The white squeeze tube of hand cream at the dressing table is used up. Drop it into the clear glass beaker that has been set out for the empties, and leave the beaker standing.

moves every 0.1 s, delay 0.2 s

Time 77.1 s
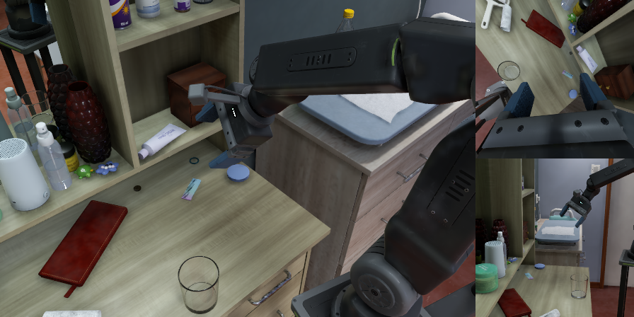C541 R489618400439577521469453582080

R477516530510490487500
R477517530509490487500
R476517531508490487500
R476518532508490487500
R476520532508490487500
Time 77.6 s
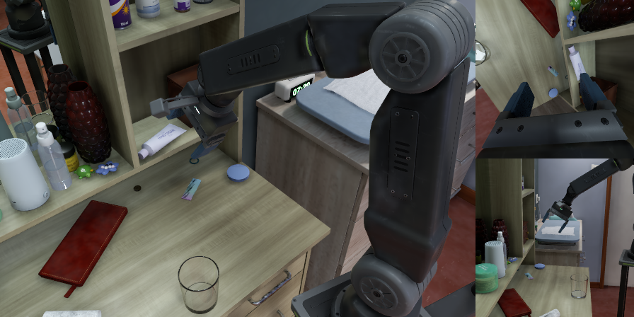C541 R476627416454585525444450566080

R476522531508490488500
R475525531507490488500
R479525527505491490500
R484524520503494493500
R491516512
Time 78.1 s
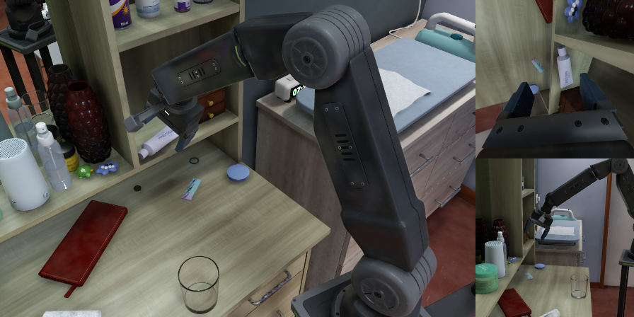C541 R463639433469590530422458547080

R496507505
hold
R501500500500500500500
hold
R498506502
R493517506
R491524508
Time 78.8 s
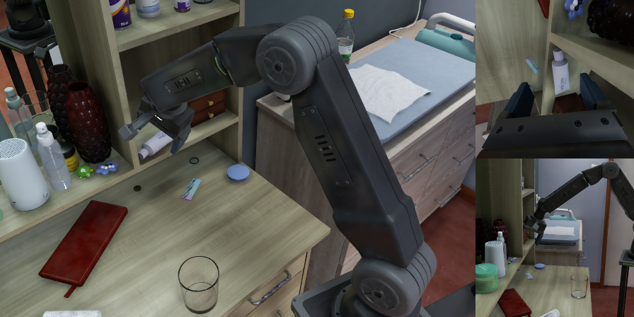C541 R460645437472591530419461543080

R493523507
R494519506
R495515505
R497509503
hold
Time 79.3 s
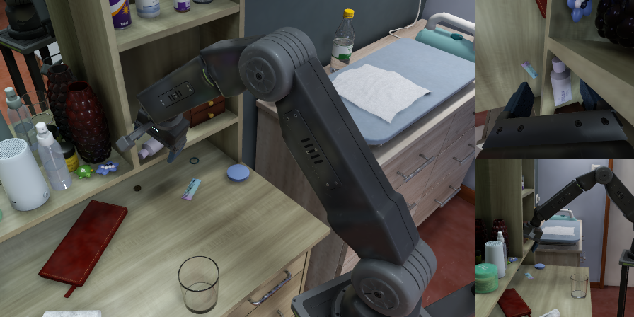C541 R456655441472591530419461544080

R500501500
hold
R500500500500500500460
R500500500500500500460
R500500500500500500460
R500500500500500500460
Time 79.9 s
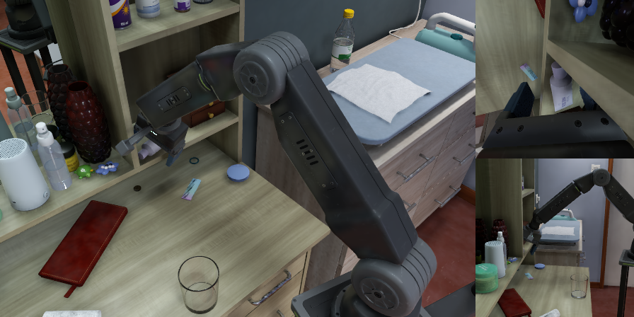C541 R456657441472591530419461543080

R500500500500500500462
hold
hold
hold
hold
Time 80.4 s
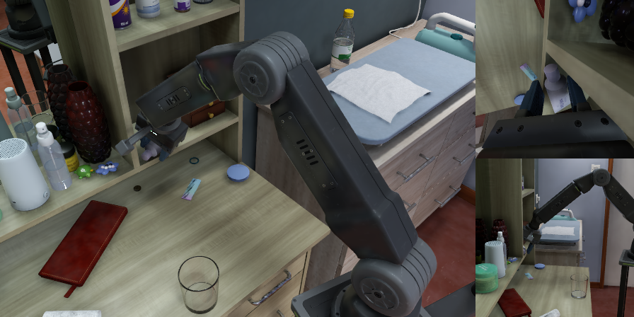C541 R455657441472591530419461543038

hold
R509492488499500501496
R518484475497500502500
R522480463493500504506
R522483456488501506506
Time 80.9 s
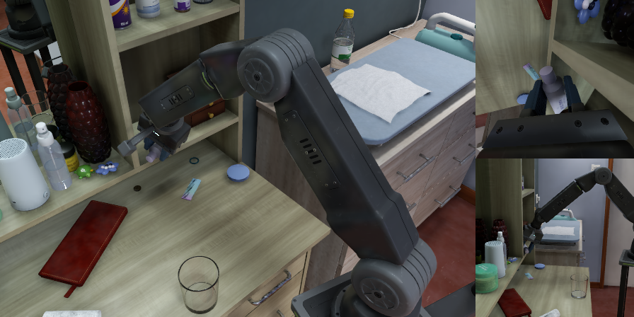C541 R458655438471591529419461544033

R519486454485501508500
R515490455484501509506
R512493457483501509500
R510495459482501509500
R509495460482501509506
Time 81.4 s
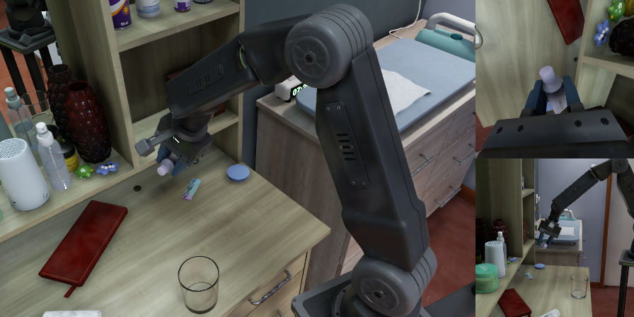C541 R468648416460591509425462554031

R508496461483501509500
R507496461483500509500
R508496462482500509500
R508496463482500508500
R508496463482500508500
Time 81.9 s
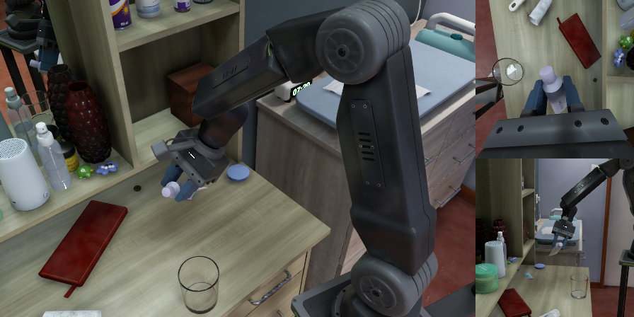C541 R472646395446582482432469566031

R508497462482500508500
R508497462482500508500
R508499464483500507500
R508501467484500506500
R506506472486500505500
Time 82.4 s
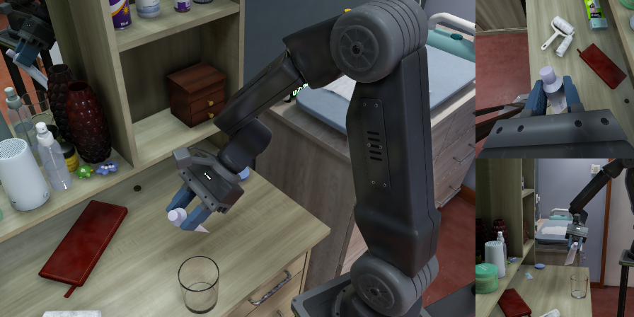C541 R477644375435564459436482574031

R504509480490500504500
R503507490495499502500
hold
R500501500500500500500
R500500500
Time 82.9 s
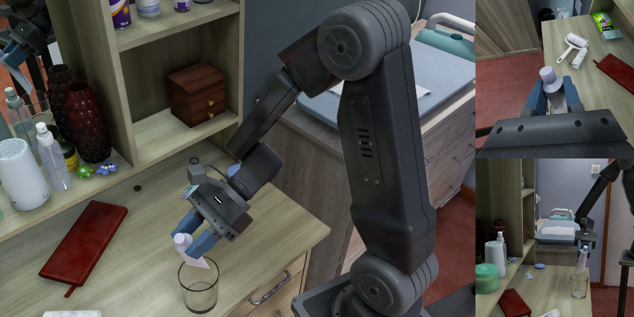C541 R479647364431551448436491577031

hold
R500502500
R502512500501500503500
R503523501502500505500
R504533502501500505500
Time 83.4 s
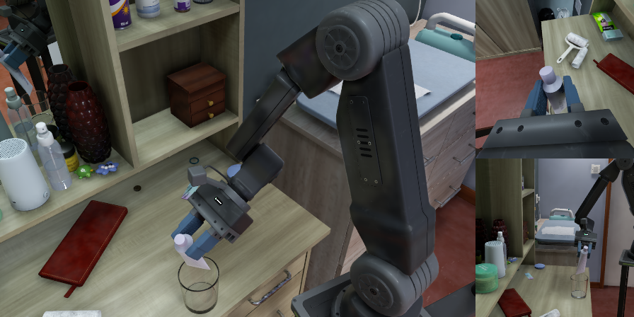C541 R479648364431551449436491577031

R503538503
R502535504
R501528504501500500500
R501521503
R501516502
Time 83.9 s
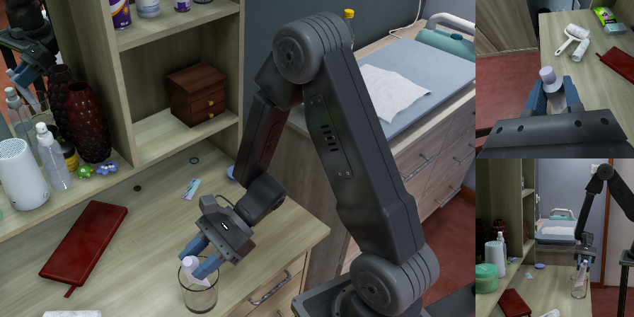C541 R481664365428547449437486576031

R500509501
hold
hold
hold
R501500500500500500524
hold
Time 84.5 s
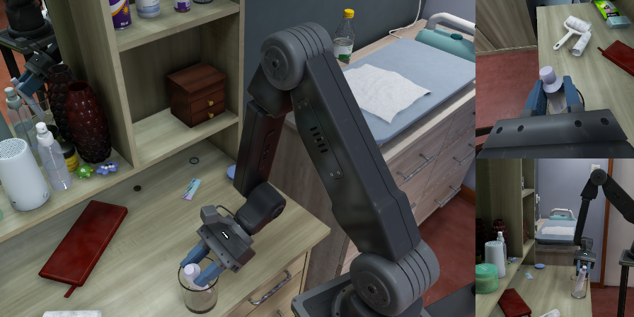C541 R481671366428548450437486576031

hold
hold
hold
hold
hold
hold
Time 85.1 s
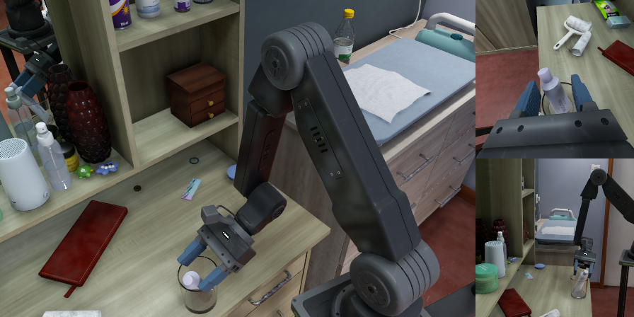C541 R481671366428548450437486576055

R503493502
R510482506
R515470510
R515461511
R512458508
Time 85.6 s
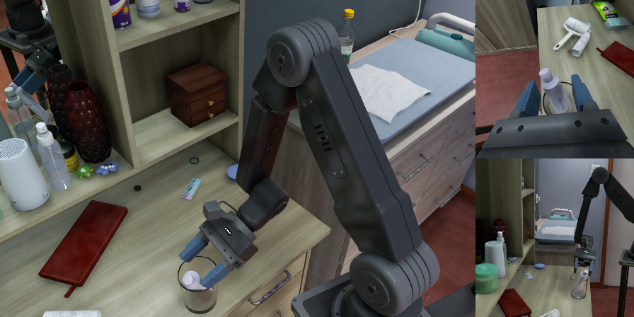C541 R483667368428548450437486576055

R508462506
R504473503
R501487501
hold
R500500500
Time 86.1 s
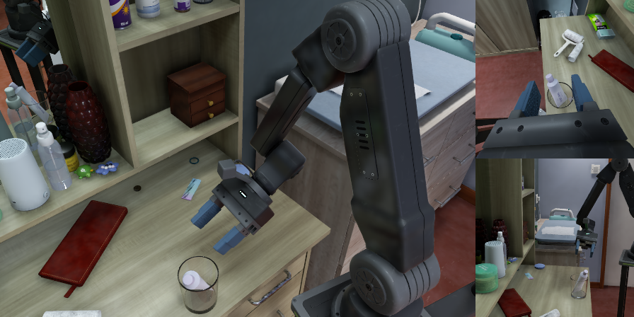C541 R488648372428548450437486577055

hold
hold
hold
hold
hold
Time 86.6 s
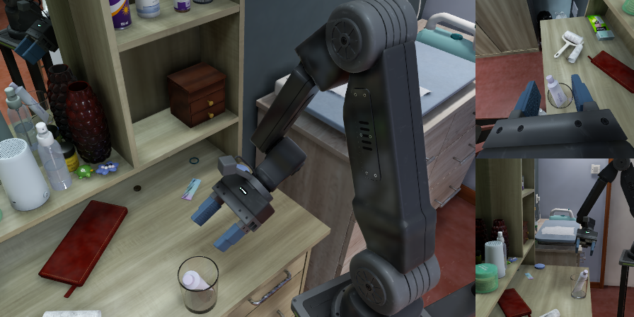C541 R488647372428548450437486576055

hold
hold
hold
